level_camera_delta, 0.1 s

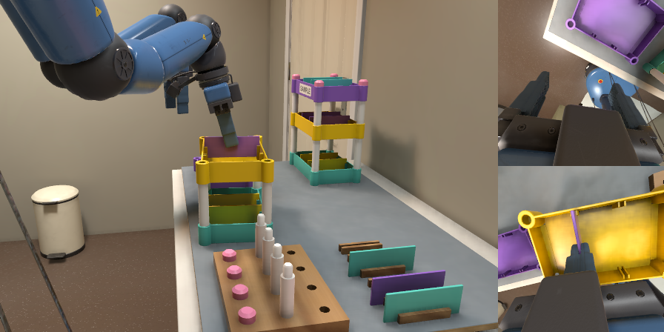R -39 208 873, 25 97 2, 8 0 -100, 3. L -197 177 1138, 0 100 0, 46 0 -89, 94. Base. Camera 394, 0 29 96, 100 0 0

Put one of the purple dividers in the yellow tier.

R500504500500500500498 L500500500 B500500500
